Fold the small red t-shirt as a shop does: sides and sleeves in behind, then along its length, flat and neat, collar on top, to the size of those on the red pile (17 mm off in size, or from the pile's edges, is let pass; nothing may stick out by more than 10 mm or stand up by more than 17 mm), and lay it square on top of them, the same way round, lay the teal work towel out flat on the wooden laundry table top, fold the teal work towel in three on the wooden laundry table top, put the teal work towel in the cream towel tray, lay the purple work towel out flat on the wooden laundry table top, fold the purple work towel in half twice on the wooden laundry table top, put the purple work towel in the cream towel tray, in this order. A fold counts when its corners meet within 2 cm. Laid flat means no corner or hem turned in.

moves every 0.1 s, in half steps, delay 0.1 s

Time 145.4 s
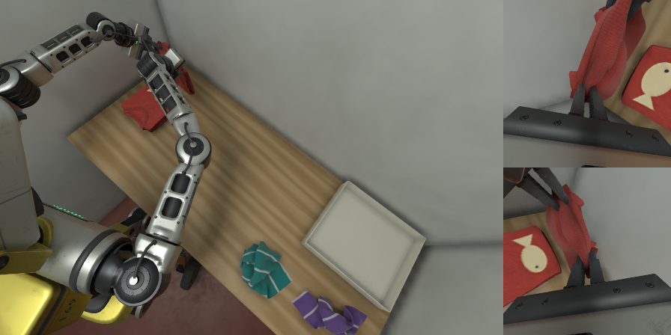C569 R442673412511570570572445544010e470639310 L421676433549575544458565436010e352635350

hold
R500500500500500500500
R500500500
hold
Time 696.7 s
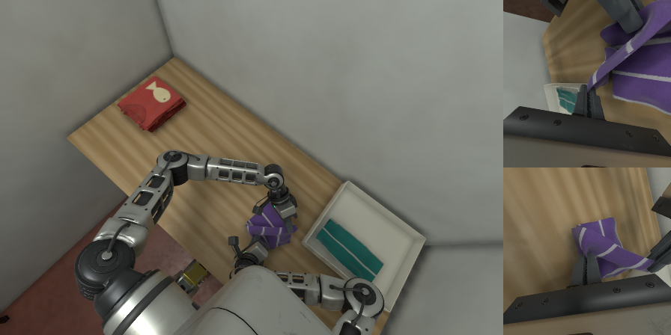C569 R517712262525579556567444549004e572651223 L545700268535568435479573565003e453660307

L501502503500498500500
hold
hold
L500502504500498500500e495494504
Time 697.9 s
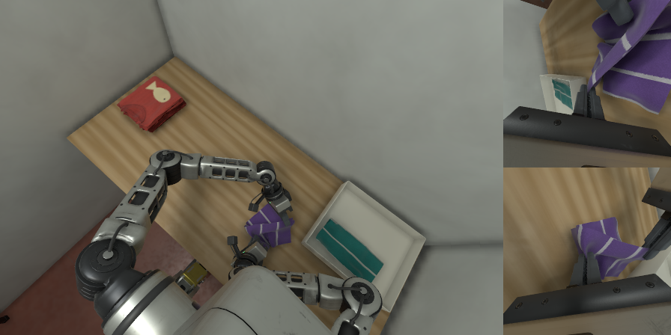C569 R517713262526579555566444550004e572652223 L543704274544566439472575561003e447661308

R497502501 L488512519498486499500
R497504501498500499500 L487514520498486499500
R497504501496500498500 L487514520500484500500
R497504501496500498500 L486516518500484500500
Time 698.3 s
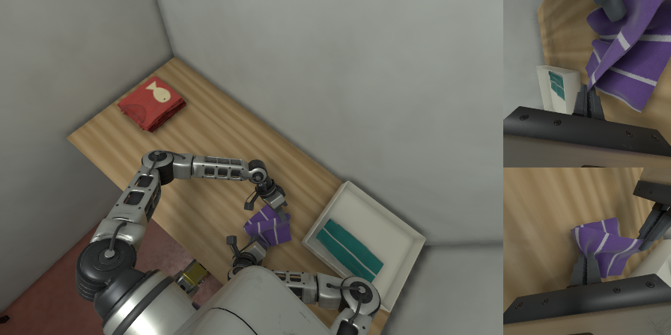C569 R516713262526580555566444550004e571652224 L540706278550565443467576557003e441662308

L484518518500484500500
R498504499496500500500 L484518518501484498500
R497504501 L486516518501482498500
R497504501496502498500 L487514516500484500500
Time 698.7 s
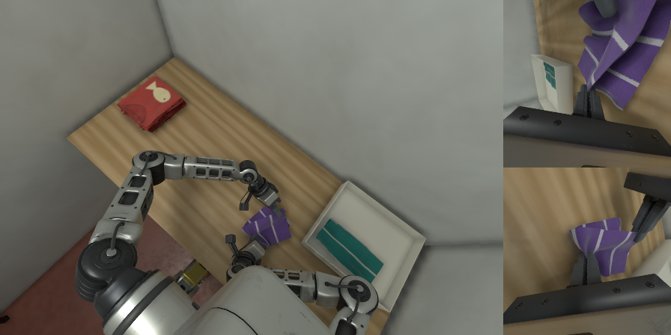C569 R515714262526581553566445551004e570652224 L538709282556565449461576553003e434663307

R497504501 L485514515500486500500
R499502502498502499500 L485512515501486498500
R499502502497500501500 L487510511501488498500
R498504499497500501500 L487508511502490501500
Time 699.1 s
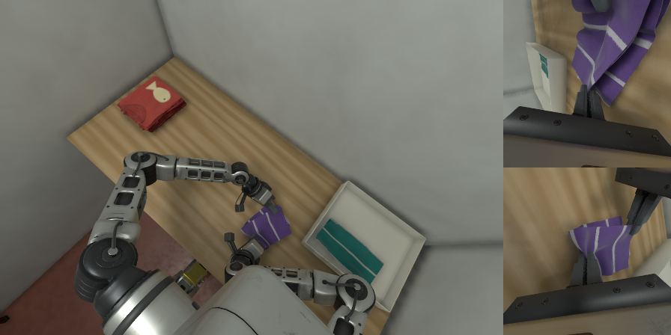C569 R515715263528582551566446552004e569653225 L534713286563564457455576548003e429663306

R500504500498502499500 L490506511502492501500
R498502499498502499500 L490506511502492501500
R497502501 L491506509500492500500
R499502502498500499500 L492506507501494498500
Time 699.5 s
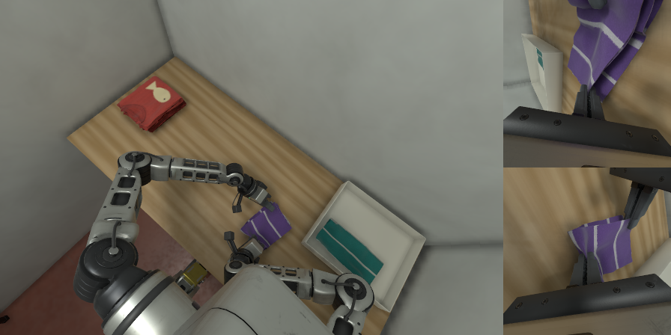C569 R515716263528583549567447552004e568653225 L532714288566565462452575545003e425662306

R500502500 L495504506503494499500
R500502500498500499500
hold
hold
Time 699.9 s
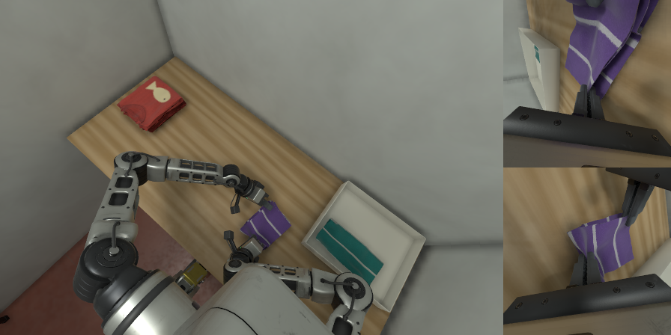C569 R515716263529583548566447553004e568654226 L530715289568565466450575544003e423662306

hold
L499502502
L498502504500498500500
R498500499502500501500 L496504503
L495504502499496502500
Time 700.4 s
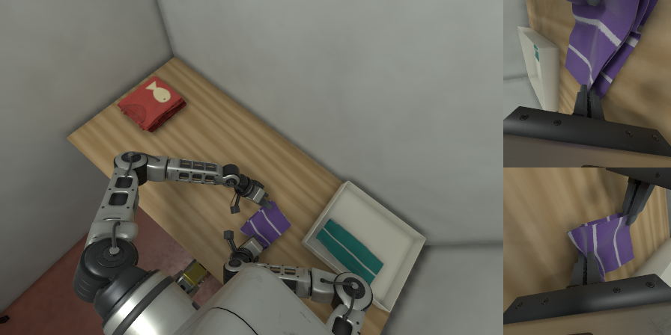C569 R515716263529583548566447553004e568654226 L530716289568565466450575544003e423662306

R499502502 L495504504501496503500
L495504506502496501500
R499502502503498499500 L495504506
L494506503500498500500
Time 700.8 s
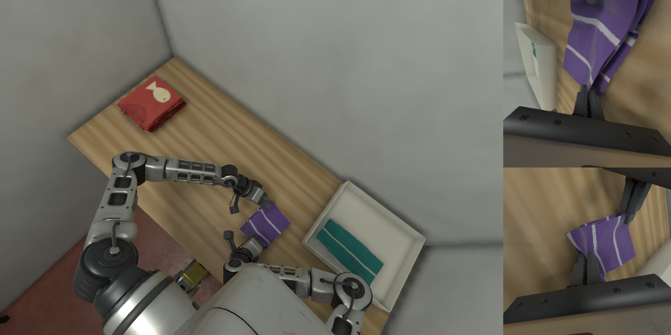C569 R514716263528583549566446552004e568654226 L529717290568566468448574543003e422662306

L496504503502498501500
L497502501502498501500
L499502502500498500500
hold
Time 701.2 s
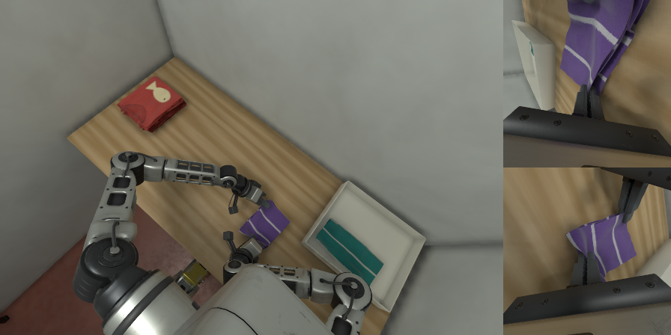C569 R514716263528582550566446552004e568654226 L528717291568566470447574543003e421662306

L500500500
hold
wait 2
R498500499500500500510
R498498499500500500514
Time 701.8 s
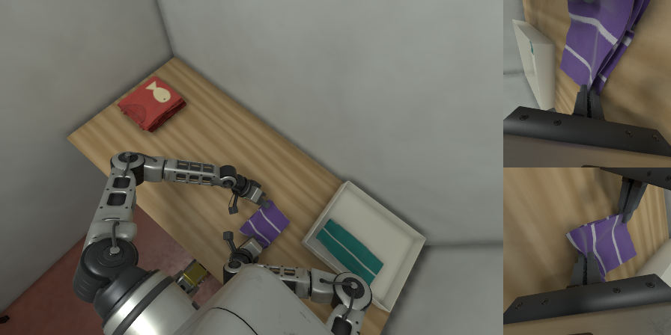C569 R514716263528582550566446552004e568654226 L528717291569566470447574542003e421662305

R496498498
R497498496500500500504
R494496495e495494506
R493496492e493486512
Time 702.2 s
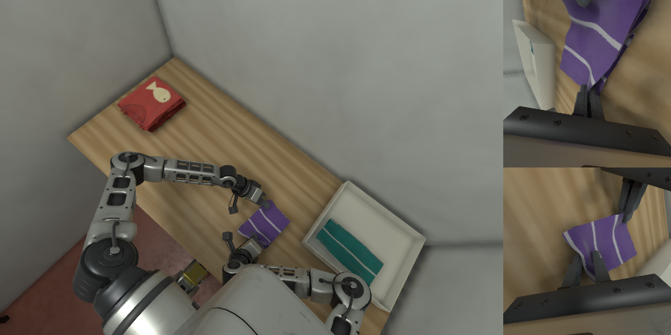C569 R514716262528582550566446552022e567654226 L528717291569566470447574542003e421662306

R489494490499500502500e493484514
R488492489498500504500e494488511
R485486485496500507500e503490504
R485482485494498511503
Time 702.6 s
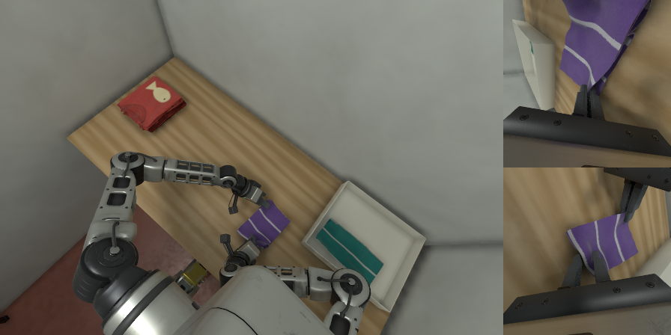C569 R511715260527583549567447553022e566651228 L528717291569566470447574542003e421662305

R487476486492498516500
R487470486490498519500
R491466491489498521500
R494468495490498519500
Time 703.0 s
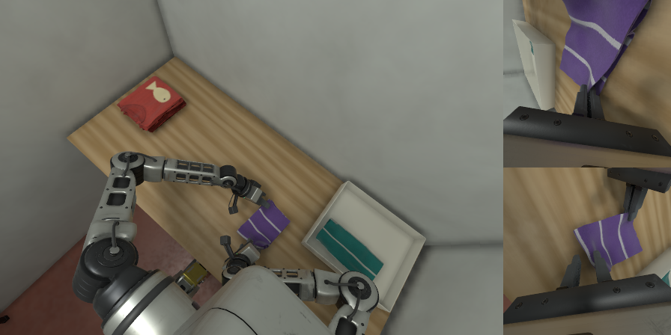C569 R508710257517588545571458556025e570649226 L528717291569566470447574542003e421662305

R496480498493498512500
R498492499
hold
hold
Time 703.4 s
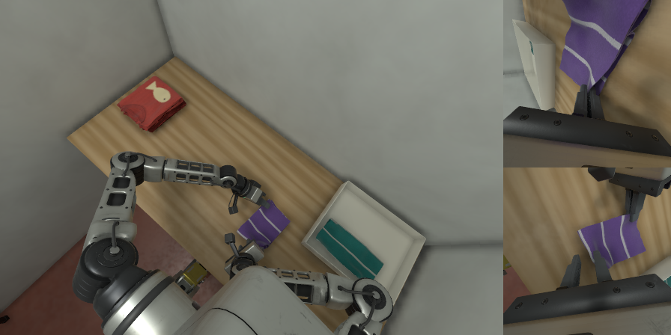C569 R507705256508591540574468559025e574646224 L528717291569566470447574542003e421662305

L500498500500500500510
L499496502500500500511
L496496503
L495496502
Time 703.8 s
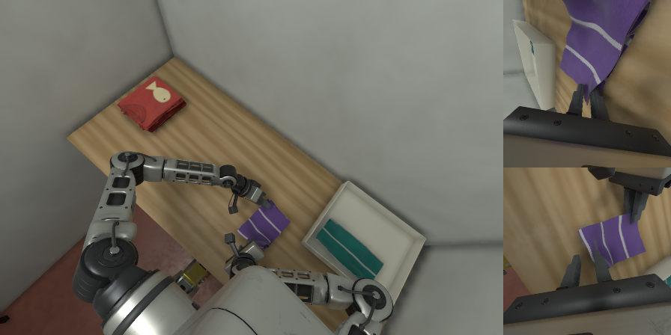C569 R507705256508591540574468559025e574646224 L528717291569566470447574542014e421662306

L492496503
L488496505
L485498508
L482498509500500500503
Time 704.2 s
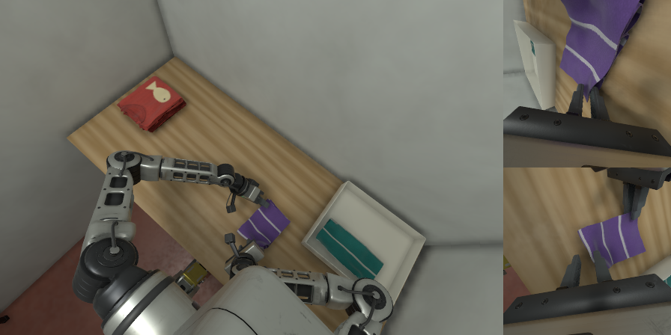C569 R507705256508591540574468559025e574646224 L526716292568566470447574542014e419661306

L482496509
L479494509500500500503
L477490508
L474486511
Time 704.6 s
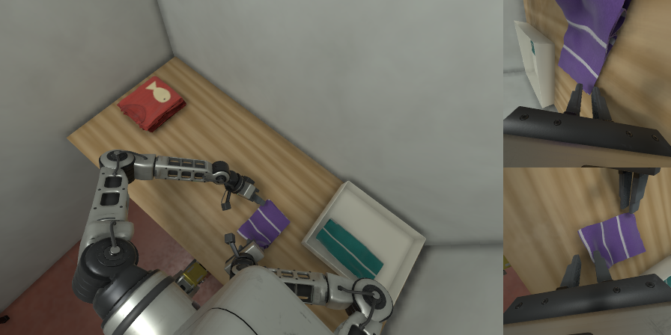C569 R507705256508591540574468559025e574646224 L522715294569566470447574542018e415659305

L474480511
L475480514500500500503
L481486515496502503500
L489492517493506505500
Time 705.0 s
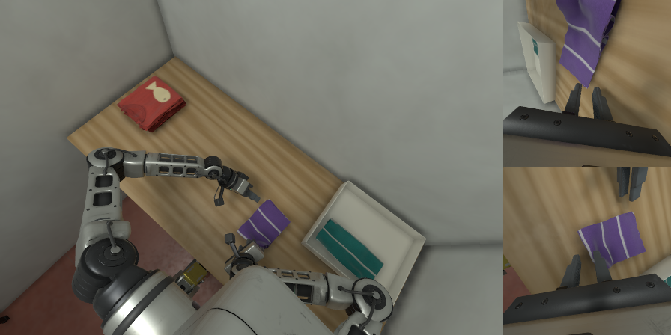C569 R507705256508591540574468559025e574646224 L516711297568566470447574542021e410655305

L494494524490508506500
L495494527487510507500
L494492529485510508500
L493492530485510508504
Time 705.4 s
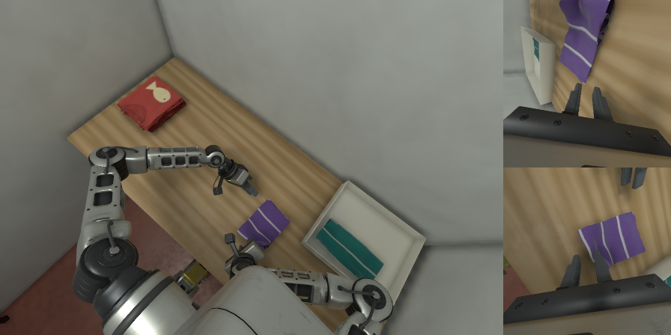C569 R507705256508591540574468559025e574646224 L515710301564567461446574540021e412655306

L491492529485510508500
L492492528486510506500
L494494524490508506500
L495496518492506507500
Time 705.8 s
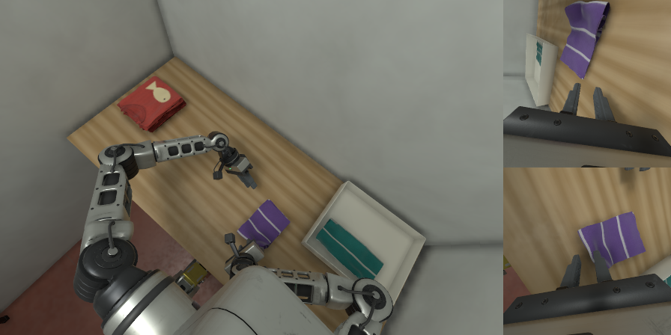C569 R507705256508591540574468559025e574646224 L513708307557565449445576535025e417656308

L497498510
hold
L499500502500500500500
hold
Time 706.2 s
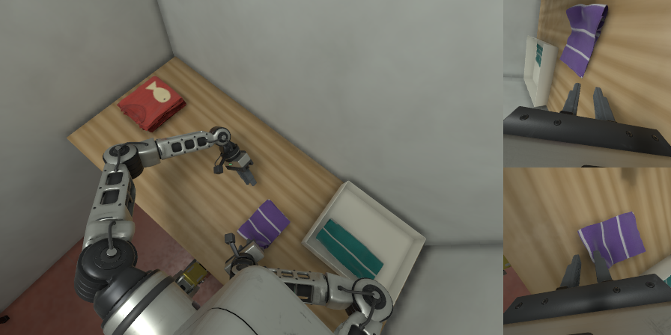C569 R507705256508591540574468559025e574646224 L512707310554564445444576534025e420656308

hold
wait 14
R506498501497500501500 L496502498495496502500
R512494502495500502500 L491502495490492506500
R518492505492500503500 L489500494489490508500
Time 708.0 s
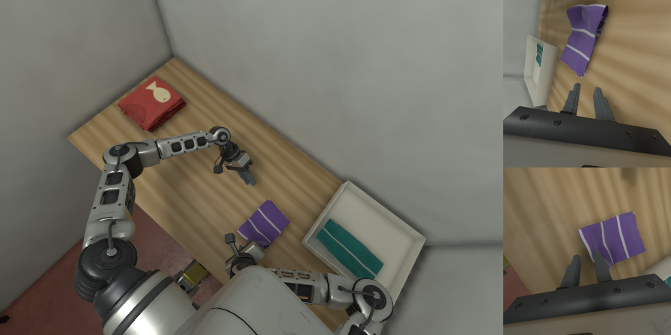C569 R508705256508592539574468559025e574646223 L512707310554564445443576532025e420656308

R520492506492500503500 L488500493486490509500
R522494505490500502500 L485502494484488510500
R522494505489500503503 L483502493483486511500
R524494506489500503500 L483500493480484512500
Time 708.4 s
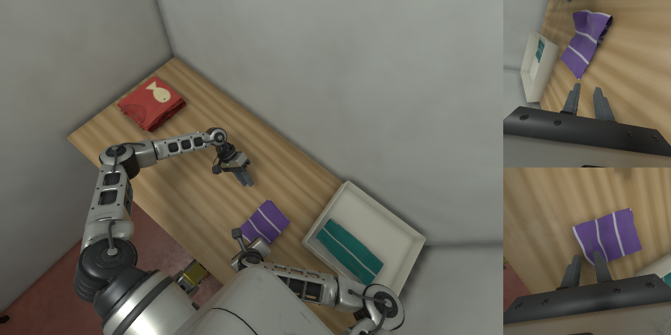C569 R511703257506594535574472561025e578643221 L510708309554562443437575521025e418655308

R526494507487500502500 L482500491480484512500
R525496509486500504500 L482502491479482514500e483492498
R525498509486500504500 L480502492476482515500e481490497
R527500509485500503500 L479500493476480515500
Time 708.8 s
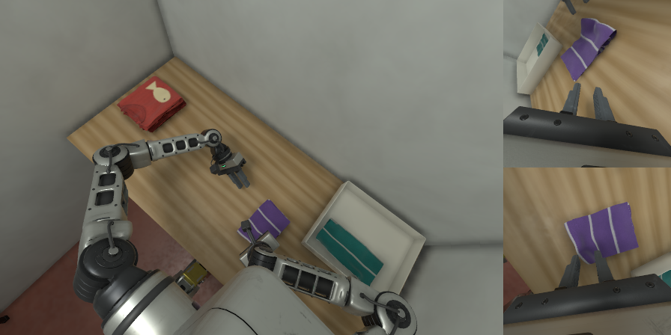C569 R517702259504597526575480563028e581640218 L506708307556558441429570503025e414654307

R528500510485500503500 L476502490476480515500
R528502510484500505500 L476502490475480514500
R528506510485500508500 L478502491474480516500
R529512513485500508500 L478502491476480516500
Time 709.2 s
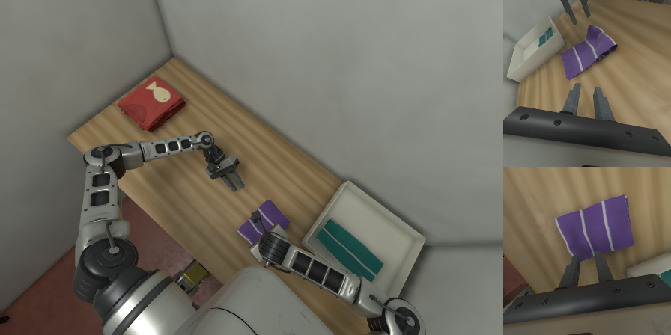C569 R523702261501599513576491565028e583639216 L500708305559553439422559476025e409653306

R529518513485500508503 L476502490476480516500
R527522514485500508500 L476502490475480514500
R525524513485500508500 L478502491476480515500
R519526510486498506500 L480500492476480515500
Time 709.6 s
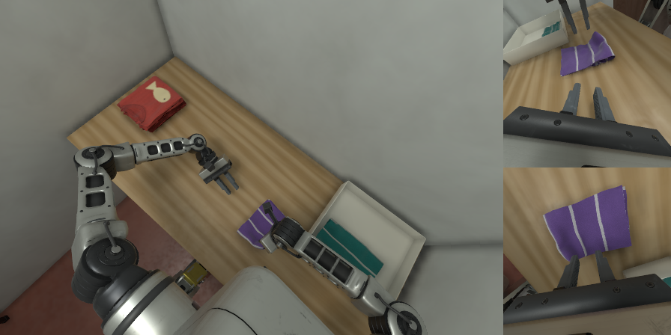C569 R530706264494600501576503565031e584640214 L495709303562549439422542454025e404652304

R514526507487500507500 L480502492476482515500
R509524505490500506500 L480502492477482513500
R505522503494500503500 L480500492479484514500
R501524498 L481500492482484513500
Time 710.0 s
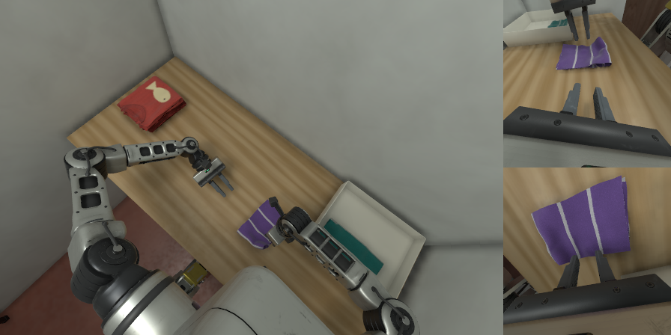C569 R533711266489599492575514565031e583643215 L491709301566545440426524437025e400650302

R500522500 L483502493483486511500
R500520500 L486502493484488510500
R500520500 L487502495485488508500
R500518500 L488502496487488507500
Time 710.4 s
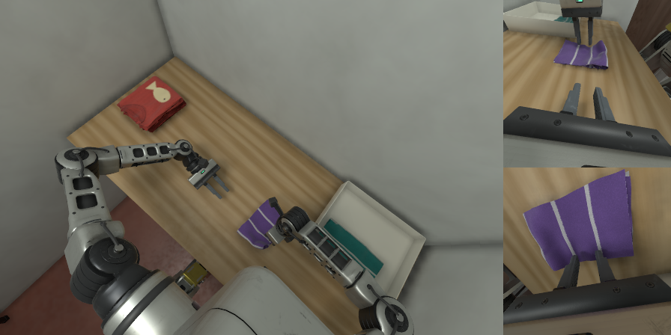C569 R533716266489599490575515565031e582645215 L487709299568543441432509428025e397647301

R500516500 L490500497490492506500
L493500496494496503500
hold
hold
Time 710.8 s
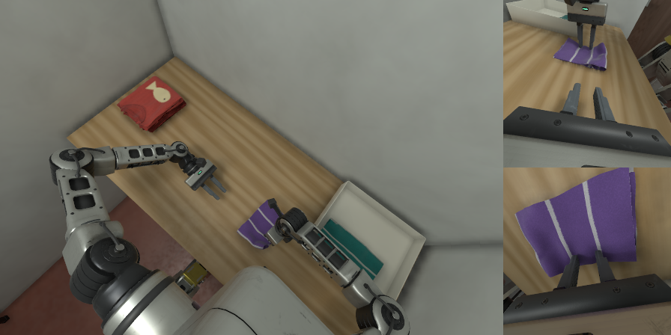C569 R533719266489599490575515565031e581647215 L485709299570542442436500423025e395646300

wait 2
R500502500
hold
R500504500
R500504500
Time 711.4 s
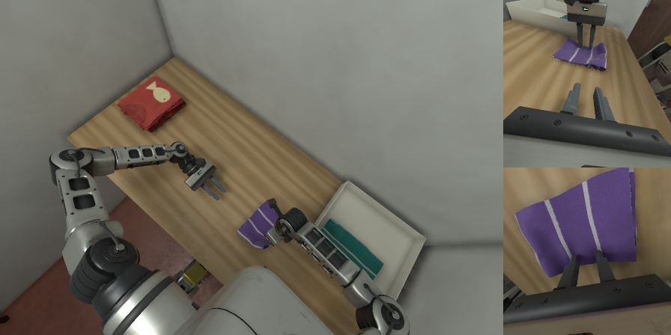C569 R533719266489599490575515564031e581647215 L485709298570542442436500423025e395646300

R500504500500500500505
R500504500
R500504500
hold
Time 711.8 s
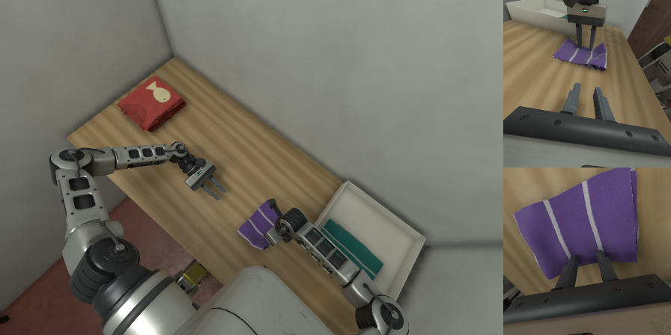C569 R533720266489599490575515565036e581647215 L485709298570542442436500423025e395646300

R498504499500500500508
R496504495
R492504494501500498510
R491504491502500496500
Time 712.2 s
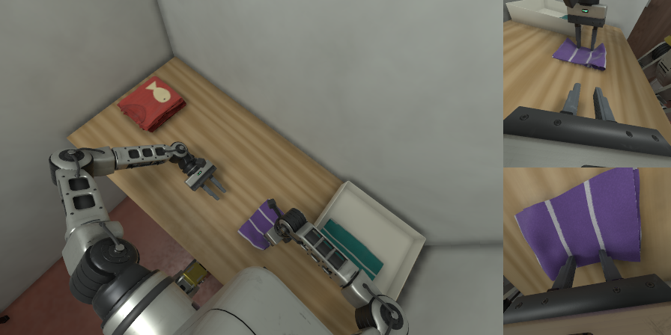C569 R533720266489599491575514565044e581647215 L485709298570542442436500423025e395646300

R493506492502500496509
R491506491502500496500
R491506491502500496509
R489506490502500496500
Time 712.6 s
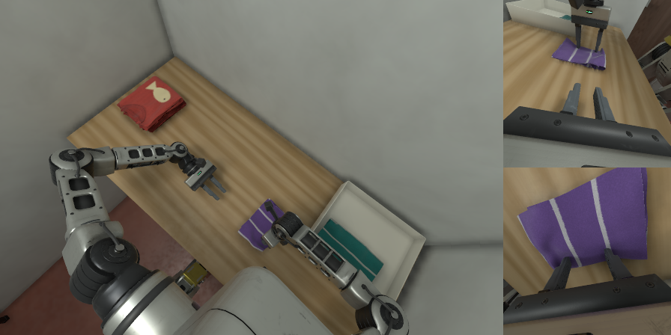C569 R531720264492599493575510565062e581647215 L485709298570541442436500423025e395646300

R491506491502500496509
R491506491501500498500
R493506492501500498508
R491504491502500496500
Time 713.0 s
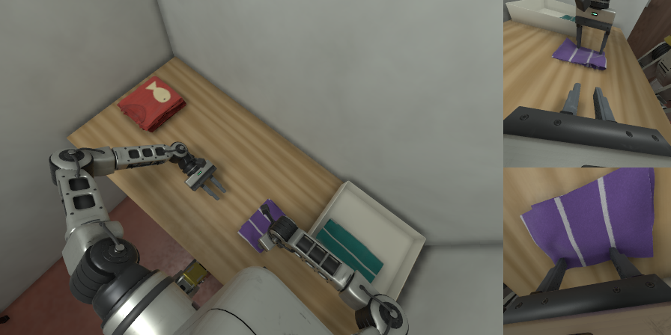C569 R530720263496600496576506565080e581647215 L485709298570541442436500423025e395646300

R491506491502500496500
R495506493504500497500
R496506495504500497500
R497506496502500496500
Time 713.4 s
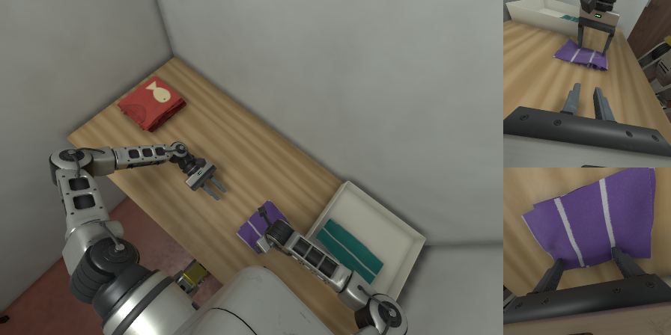C569 R528721261498600498576503565088e581648215 L485709298570541442436500423025e395646300

R499506497502500496500
hold
hold
hold
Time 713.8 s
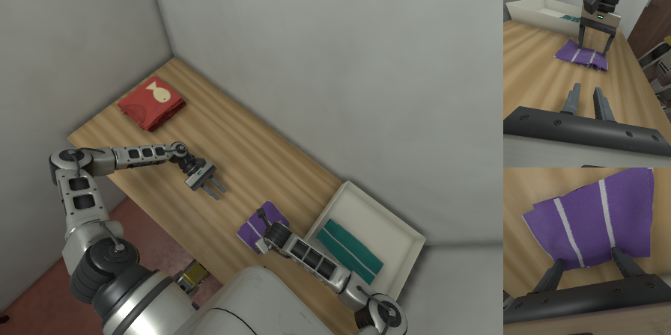C569 R528721261500600500576500565088e580648216 L485709298570542442436500423025e395646300

R498504499
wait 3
R501500498
R501494498
R500488500
R499480502
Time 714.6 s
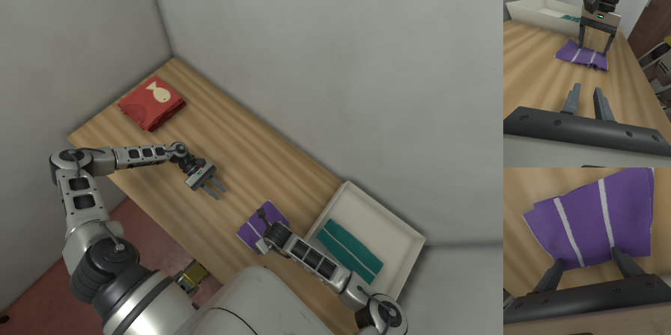C569 R528720261500600500576500565088e581647216 L485709298570541442436500423025e395646300

R500472500
R500466500
R500464500
R500464500
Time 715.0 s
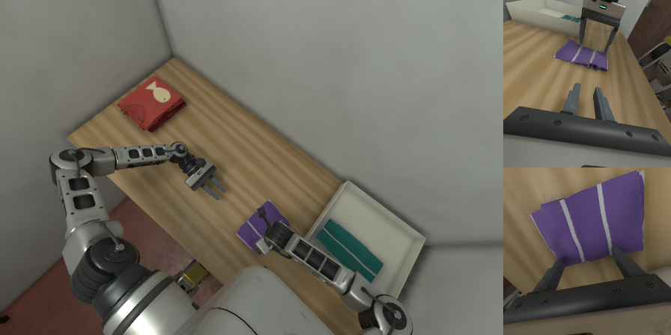C569 R528716261500600500576500565088e582645216 L485709298570541442436500423025e395646300

R500470500
R500478500
hold
R500496500
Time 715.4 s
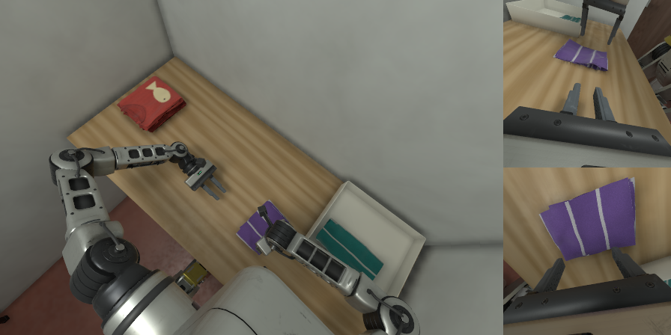C569 R528708261500600500576500565088e583641216 L485709298570541442436500423025e395646300

R500500500
hold
hold
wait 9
R489502499500498500495
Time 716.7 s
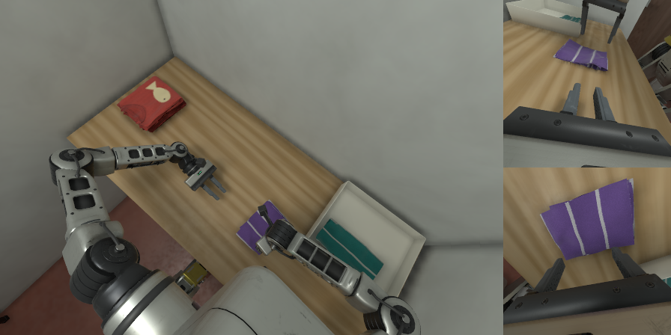C569 R528708261500600500576500565088e583641216 L485709298570541442436500423025e395646300

R477506497501496498489
R468508497501496498500
R465508498501496498492
R462510498503496499500
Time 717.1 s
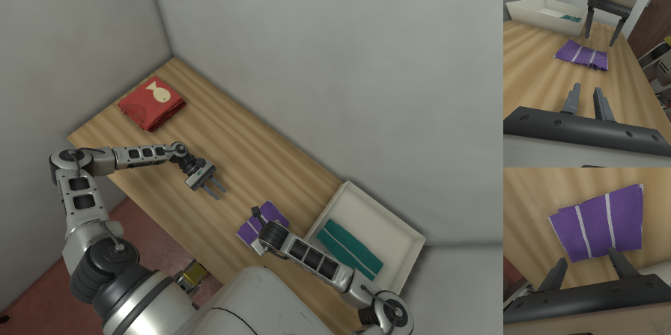C569 R522709261501600500574499567069e580642218 L485709298570542442436500423025e395646300

R461512497503494499495
R463514497501494498500
R468514497501496498500
R479514498
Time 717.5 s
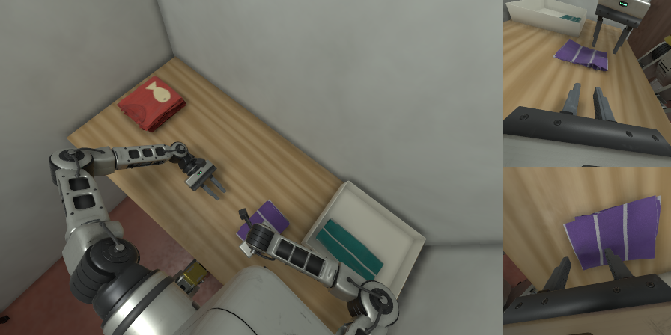C569 R515711260502600502572498570064e575645223 L485709298570542442436500423025e395646300

R487516500
R494518499
R498518499500498500497
R500518500501498498497
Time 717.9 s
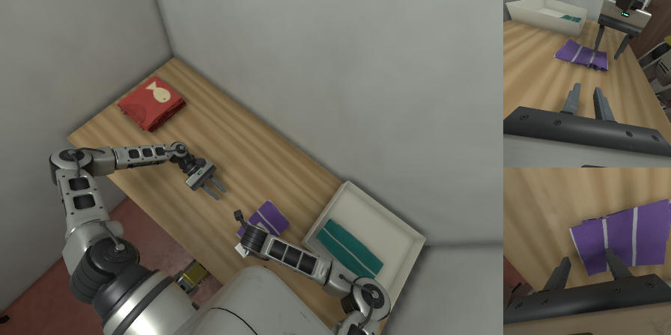C569 R512715260502600502571497570064e573647225 L485709298570542442436500423025e395646300

R500516500
R500516500
R500516500
R500512500
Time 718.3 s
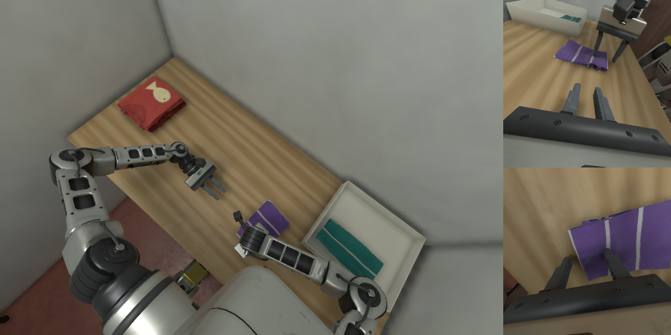C569 R512719260503600502571496570061e572649225 L485709298570542442436500423025e395646300

R500510500
R500506500
hold
hold
